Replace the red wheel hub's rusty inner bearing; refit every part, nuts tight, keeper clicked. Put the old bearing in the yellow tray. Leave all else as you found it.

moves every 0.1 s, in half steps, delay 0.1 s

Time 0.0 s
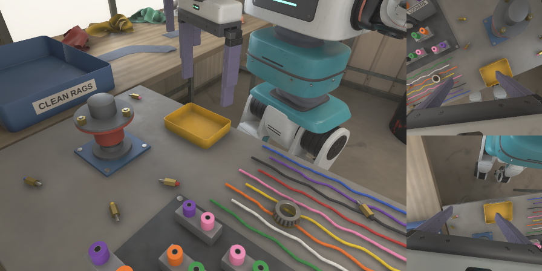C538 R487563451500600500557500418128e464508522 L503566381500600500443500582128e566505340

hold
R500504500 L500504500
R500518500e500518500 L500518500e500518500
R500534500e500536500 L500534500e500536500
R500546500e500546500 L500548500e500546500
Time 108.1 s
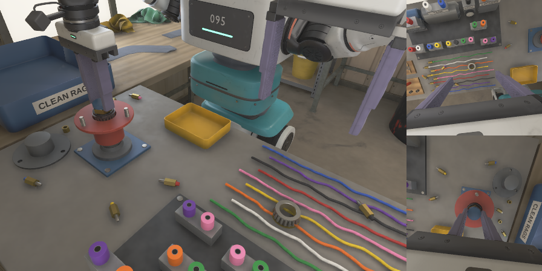C538 R444581389500600500421500561040e422513461 L540552339500600500423500564128e606517357

R502498499500500500490
R502498499500500500490
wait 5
R502490499
R502478499
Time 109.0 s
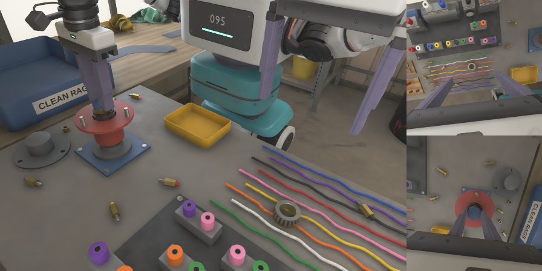C538 R444581389500600500421500561040e422513461 L540552339500600500423500564128e606517357

R503462501
R503466507
R508480525500498500500
R517498545500496500500
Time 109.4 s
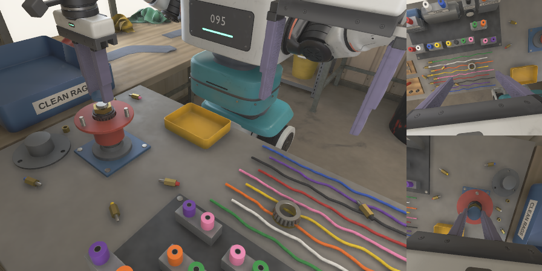C538 R445575391500600500421500561040e423510463 L540552339500600500423500564128e606517357

R528514566500494500500
R537526580502492499500
R539532586502492499500e479496553
R540534587502492499500e481498552
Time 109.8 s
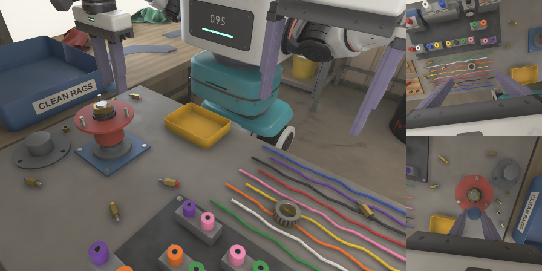C538 R452579405499600500418500557040e418509474 L540552339500600500423500564128e606516357

R539542586502492499500e482504545
R535554581502494499500
R528568564502494499500
R521582548
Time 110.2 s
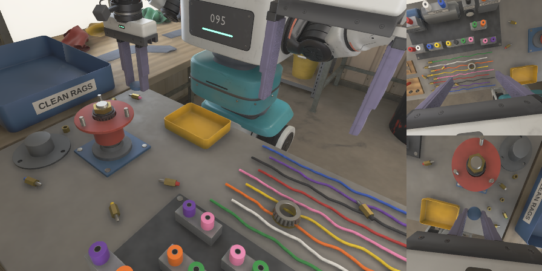C538 R460589423499600500415500553040e415511482 L540552339500600500423500564128e606516357

R514592527
R504592509
R501576502499498498500e494526476
R500558500
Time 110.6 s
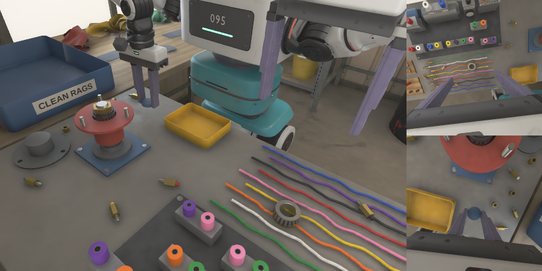C538 R462609428500600501414500552040e412518477 L540552339500600500423500564128e606516357

R500538500
R500526500
R500514500
R500504500500500500514
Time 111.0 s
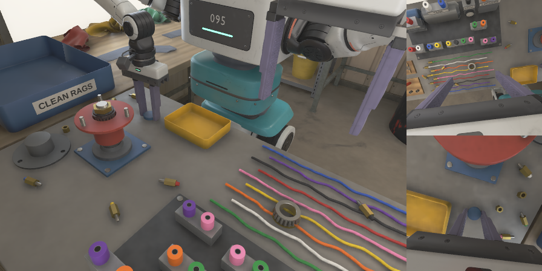C538 R462616428500600500414500551040e412520475 L540552339500600500423500564128e606516357

hold
hold
hold
hold
hold
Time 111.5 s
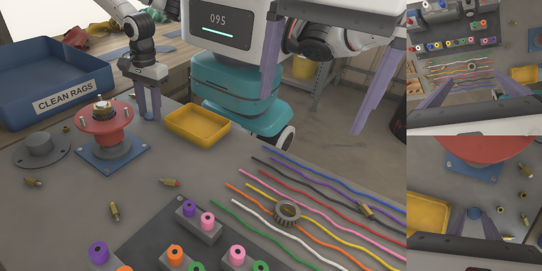C538 R463616427500600500414500551054e412520475 L540552339500600500423500564128e606516357

hold
hold
R498490501
R497472499
R497442497500502500500
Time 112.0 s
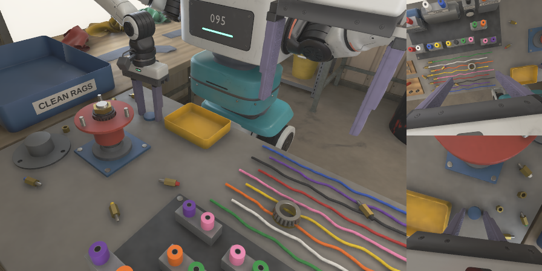C538 R462614427500600500414500551054e412519476 L540552339500600500423500564128e606516357

R497420493500506500500
R493408483500514500500
R486406473501524502497e520458515
R481410460503536501500e523458503
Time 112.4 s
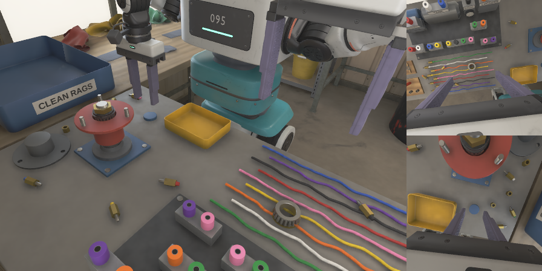C538 R460594424500600500420500560054e414512481 L540552339500600500423500564128e606516357

R477418447502546499500
R471430432500558500500
R464444422501568502500
R459456415499574503500
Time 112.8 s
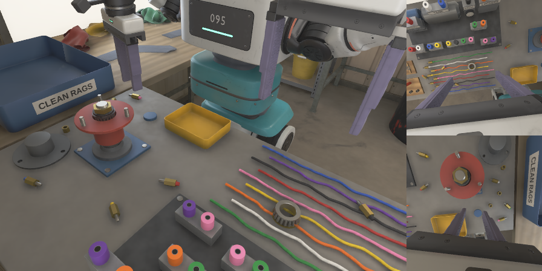C538 R454579410500600501452499588051e420505476 L540552339500600500423500564128e606516357

R459462415498574501500
R462468423498568501500
R469478433499558503500
R479496450499542503500
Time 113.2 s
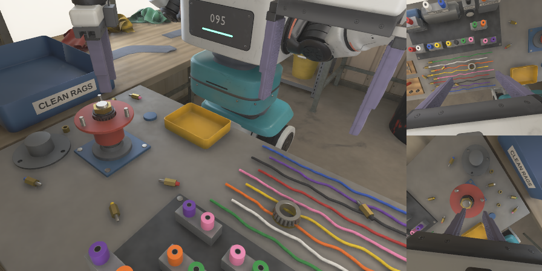C538 R446572394500600501501499600051e426503465 L540552339500600500423500564128e606516357

R485514465498528501500
R490526482498514501500e504504489
R496530495498504501500
R500520500
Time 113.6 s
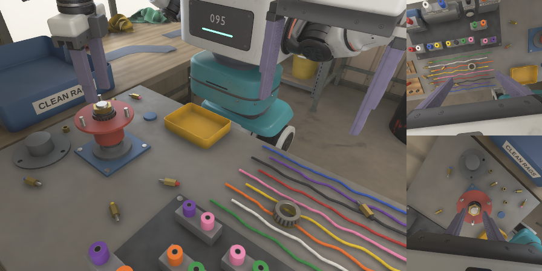C538 R444576389500600500515500599051e428504462 L540552339500600500423500564128e606516357

R500506500500500500500
R500500500
hold
hold
R500508500
